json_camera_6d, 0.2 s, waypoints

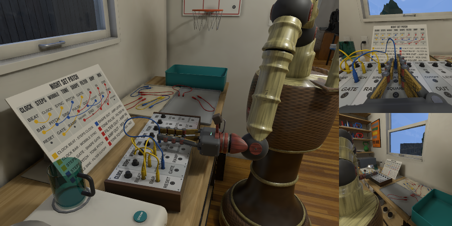R -19 73 736, -97 -9 20, 23 -44 87, 8. Base. Camera 1318, 0 -91 -42
{"arm": {"position": [-0.019, 0.073, 0.736], "rotation": [-0.007, -0.894, -0.448, 0.225, -0.438, 0.870], "gripper": 0.008}, "base": [0.000, 0.000, 0.000]}

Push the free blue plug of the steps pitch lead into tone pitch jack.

{"arm": {"position": [-0.019, 0.080, 0.739], "rotation": [-0.008, -0.894, -0.447, 0.225, -0.438, 0.871], "gripper": 0.000}, "base": [0.000, 0.000, 0.000]}
